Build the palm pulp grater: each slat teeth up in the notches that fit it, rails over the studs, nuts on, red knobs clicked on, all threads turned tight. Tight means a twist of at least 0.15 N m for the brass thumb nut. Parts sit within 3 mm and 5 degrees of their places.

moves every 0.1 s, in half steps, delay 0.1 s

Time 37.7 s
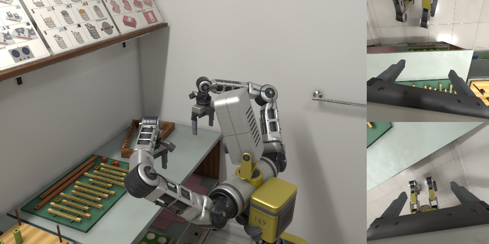C525 R524674604500600500565500576110e594634611 L472688534500600500435500424110e471646463

hold
R500496500 L500496500
R500488500e500488500 L500488500e500488500
R500476500e500472500 L500474500e500472500
R500464500e500462500 L500464500e500462500
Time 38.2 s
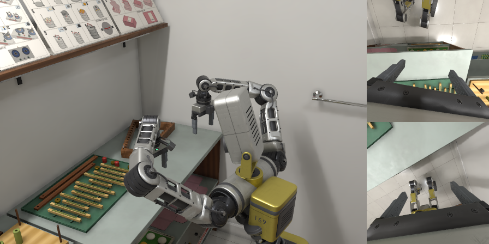C525 R524672604500600500565500576110e594633610 L472686534500600500435500424110e471645463

R500454500e498460499 L500454500e502458501
R500450500e498458499 L500450500e502458501
R500452500e498458499 L500452500e500458500
R500458500e500458500 L500458500e500460500
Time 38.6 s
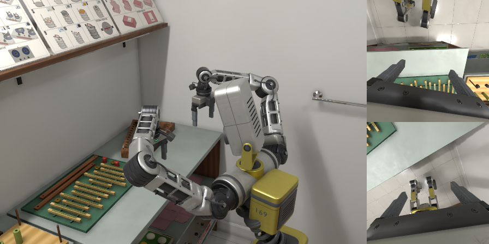C525 R524661604500600500565500576110e594625610 L472676534500600500435500424110e471636463

R500460500e500460500 L500460500e500460500
R500460500e500460500 L500460500e500460500
R500460500e500460500 L500460500e500460500
R500462500e500460500 L500464500e500460500
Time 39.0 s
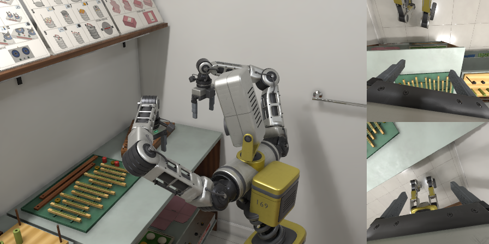C525 R524651604500600500565500576110e594613610 L472666534500600500435500424110e471625463

R500464500e500460500 L500464500e500460500
R500460500e500460500 L500460500e500460500
R500460500e500460500 L500460500e500460500
R500460500e500460500 L500460500e500460500
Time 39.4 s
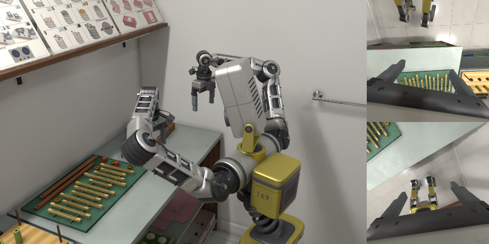C525 R524643604500600500565500576110e594607610 L472658534500600500435500424110e471618463

R500460500e500460500 L500460500e500460500
R500462500e502460501 L500462500e500460500
R500470500e502462504 L500470500e498462499
R500482500e502472504 L500482500e497472498
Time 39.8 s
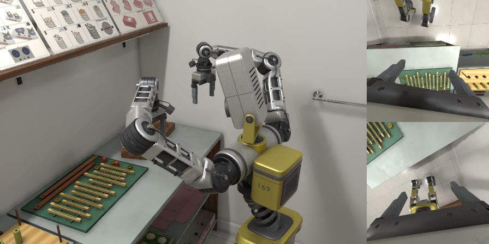C525 R524634604500600500565500576110e594596610 L472649534500600500435500424110e471607463

hold
L500498500
hold
hold
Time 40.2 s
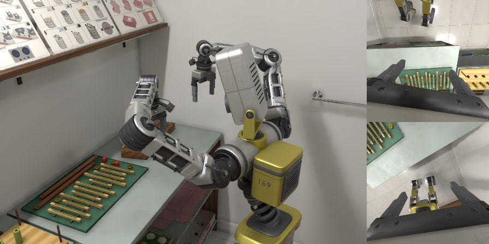C525 R524634604500600500565500576110e594594611 L472648534500600500435500424110e471606463

hold
L497500501500506500500
L495500501500516500500
L491500499500530500500
L488500500500544500500
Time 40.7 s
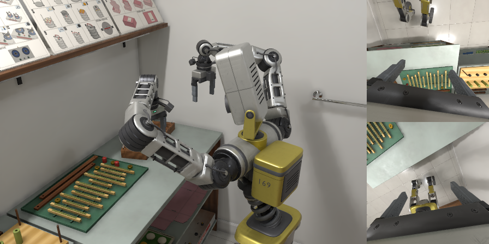C525 R524634604500600500565500576110e594594611 L471648534500600500429500430110e470607463

L488500500500554500500
L488500500500560500500e491510504
L486498501500564500500e491510504
L486498501500564500500e490512505
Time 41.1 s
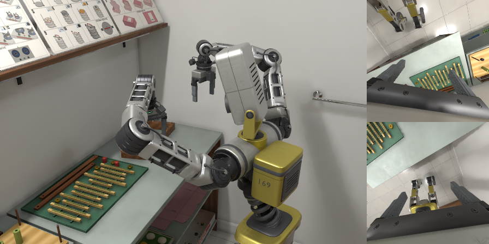C525 R524634604500600500565500576110e594594611 L469648534500600500408500460110e468609464

L488500500500560500500e491512504
L488500500499556502500
L488500500499548502500
L487500502500536500500
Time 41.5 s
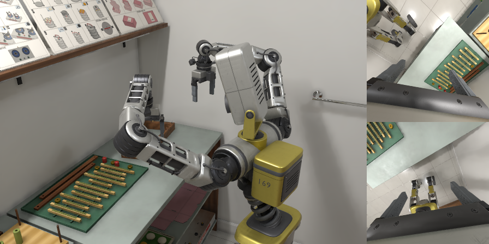C525 R524634604500600500565500576110e594594611 L466648534500600500400500505110e466612465

L486500501500522500500
L487500499
L491500499
hold
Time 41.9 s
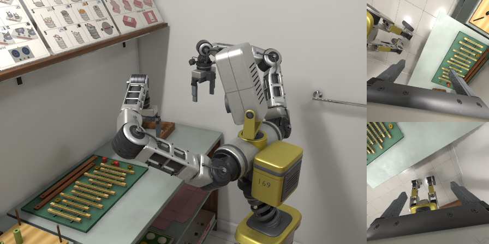C525 R524634604500600500565500576110e594594611 L463648534500600500403500523110e464614465

hold
hold
B500500497
B500500489
B500500477
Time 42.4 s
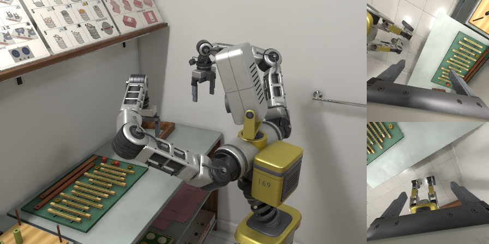C525 R524634604500600500566500576110e595594610 L463648535500600500403500524110e463614467

R502500501 L501500503 B500500465
B500500454
R502500501 B500500445
R502500501 B500500437
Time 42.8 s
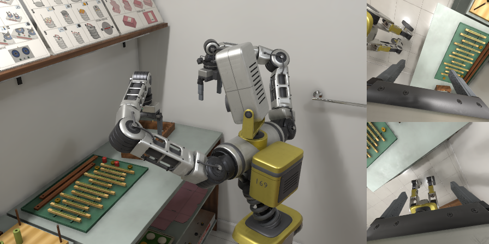C525 R533634608500600500572500569110e604594608 L465648546500600500406500533110e460614477

L502500501 B500500431
L502500501500502500500 B500500427
B500500424
B500500424
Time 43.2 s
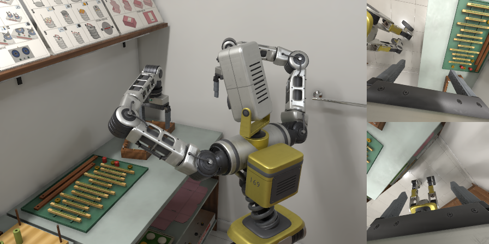C525 R554634614500600500585500553110e622594599 L474648567500600500415500552110e454614501

B500500425
B500500429
B500500435
B500500442
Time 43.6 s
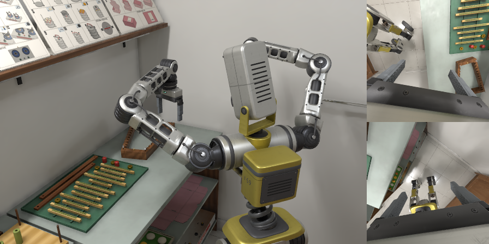C525 R579634615499600500596501529110e644594582 L490648590500600500431500572110e455614533

B500500451
B500500461
B500500472
L498500499 B500500484
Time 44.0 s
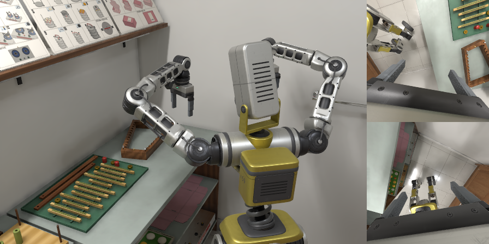C525 R592634613499600500599501517110e650594574 L501648599500600500441500580110e457614546

R497500501 L497500498500498500500 B502500494
B511500498
L499500502 B525500497
B539500494
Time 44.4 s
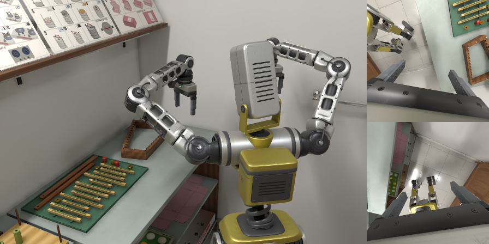C525 R595633614500600500599500514110e652594573 L503648602500600500442500582110e458614551

B550500491
B557499490
B559499490
B558499490
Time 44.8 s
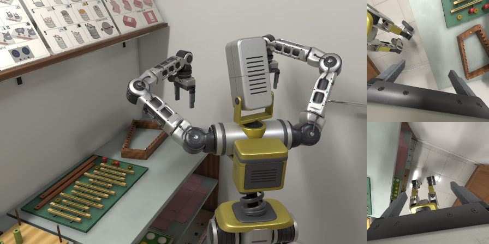C525 R594634637500600500599500511110e650594597 L502648629500600500445500583110e456614581

B552500491
B542500492
B530500495
B516500497
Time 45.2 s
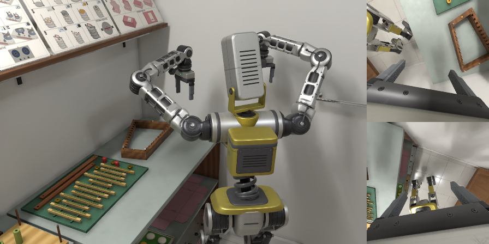C525 R595634659500600500600500508110e649594615 L503648652500600499447500585110e455614603

hold
hold
hold
hold
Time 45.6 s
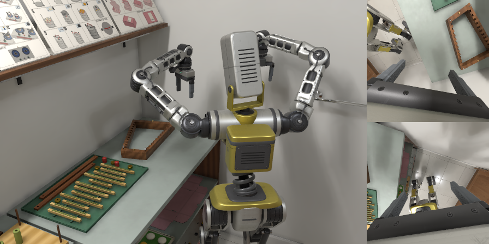C525 R595634660500600500600500508110e649594615 L503648654500600500447500585110e455614604

hold
hold
hold
L491508499500502500460
L479520499500504500460
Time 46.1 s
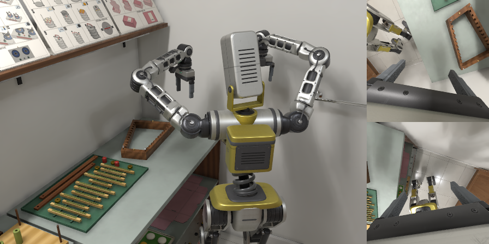C525 R595634660500600500600500508110e649594615 L503648654500600500447500585110e455614604

L463536499500508500460
L447550499500514500474
L434562498500518500500
L428570496500520500500
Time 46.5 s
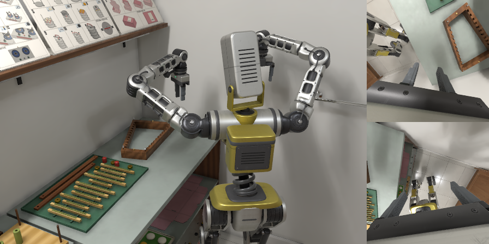C525 R595634660500600500600500508110e649594616 L493657654500600500454500589043e447623600

L425572497500524500500e464550462
L425572497500526500500
L427570498500528500500
L427572498499528502500
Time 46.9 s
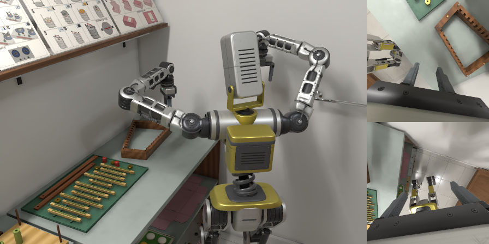C525 R595634660500600500600500508110e649594616 L477673653500600500472500596043e440634592

L425570497499528502500
L425570497502528501500
L425572497502526501500
L425572497500526500500
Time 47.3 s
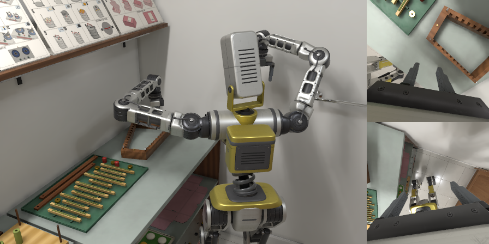C525 R595634660500600500600500508110e649594616 L462687653500600500490500600043e437642586

L427572498500526500500
L427572498500524500500
L431570498502520501500
L437568497502518501500
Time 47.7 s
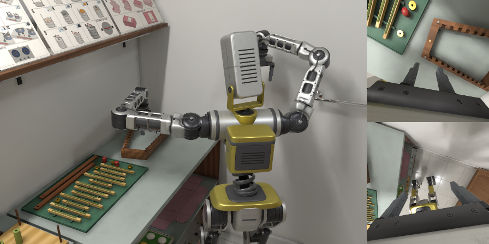C525 R595634660500600500600500508110e649594616 L444705652500600500511500599043e435649580

L450562498500512500500
L466552498
L484536500501502503500
L493522500
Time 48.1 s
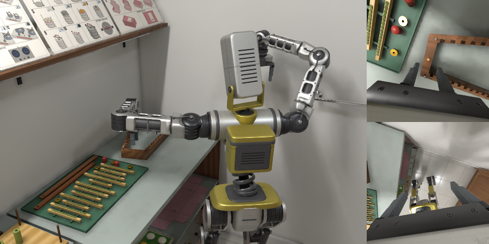C525 R595634660500600500600500508110e649594616 L435717652501600500518500598043e435651580

hold
L500502500
hold
hold
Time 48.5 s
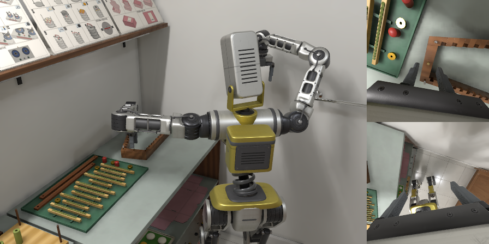C525 R595634660500600500600500508110e649594616 L434720651499600500519500598043e435651581

hold
L499508502
L498518503
L499528502
L499532502501500498500
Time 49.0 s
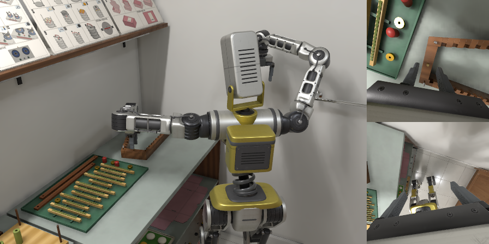C525 R595634660500600500600500508110e649594616 L434722652499600500519500598043e435651581

L499534502
L500534500
L500526500
L500518500
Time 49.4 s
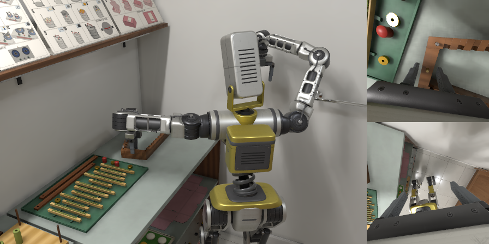C525 R595634660500600500600500508110e649594616 L434730652500600500519500598043e436652583

hold
L500502500
hold
L500500500500500500460
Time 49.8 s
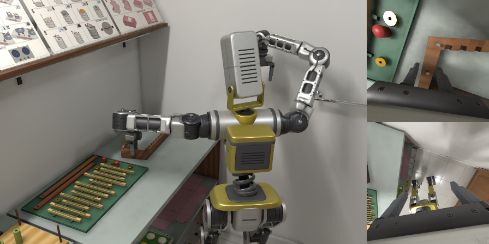C525 R595634660500600500600500508110e649594616 L434731652500600500519500598043e436652584

L500500500500500500460
L499500502500500500473
hold
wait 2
L508500495
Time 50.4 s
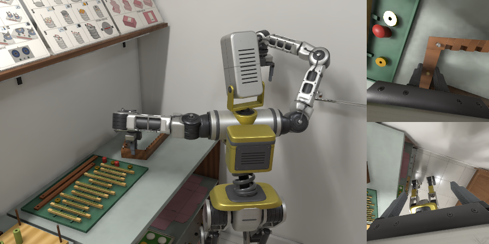C525 R595634660500600500600500508110e649594616 L434731652500600500519500598028e436652584

L518500490
L529500482
L537500478
L539500477
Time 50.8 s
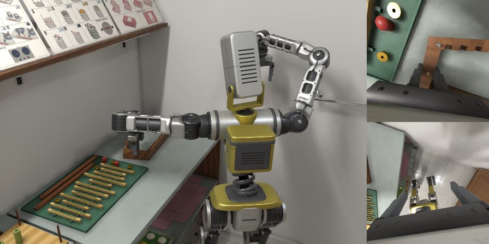C525 R595634660500600500600500508110e649594616 L438731649499600500516500599028e435653581

L540500475
L542500476
L542500476
L540500475
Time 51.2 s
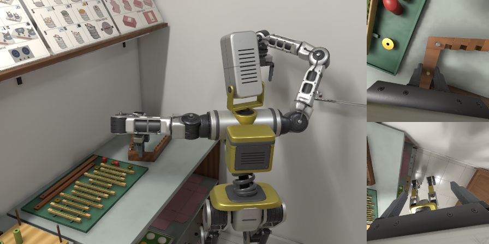C525 R595634660500600500600500508110e649594616 L446731644499600500515500599028e435654577

L540500475
L542500476
L542500476
L542500476
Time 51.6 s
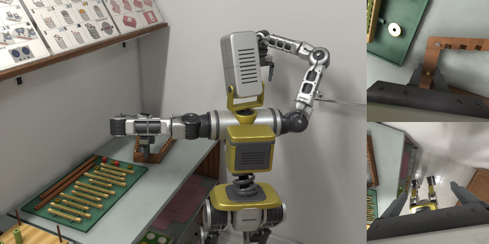C525 R595634660500600500600500508110e649594616 L454731640499600500515500599028e435654574

L542500476
L543500475
L540500475
L533500480
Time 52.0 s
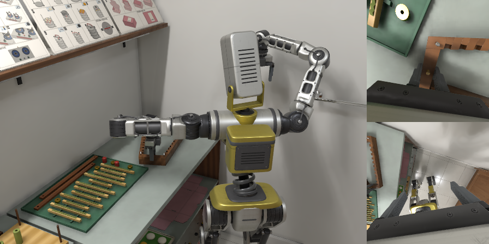C525 R595634660500600500600500508110e649594616 L462731635499600500515500599028e435655572

L524500487
L517500491
hold
hold
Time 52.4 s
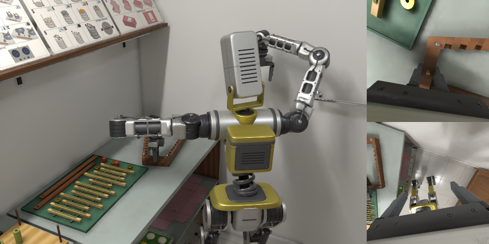C525 R595634660500600500600500508110e649594616 L465731634499600500515500599028e435655571

hold
L503500499501506498516
hold
hold
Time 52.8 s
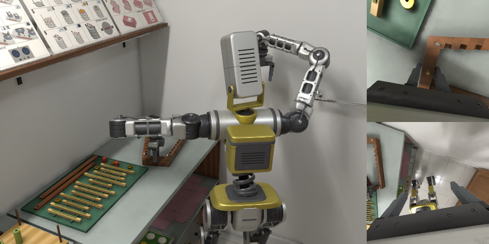C525 R595634660500600500600500508110e649594616 L465731634500600501516499599044e435655571

hold
L501494498
L501482498
L500468500
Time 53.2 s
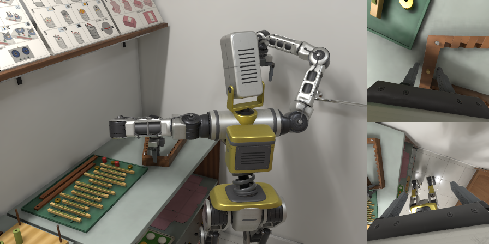C525 R595634660500600500600500508110e649594616 L465730633500600501518499598044e435655571

L498460499
L490454489499496502476
L475448468498488499500
L456456445498474499500e513528417
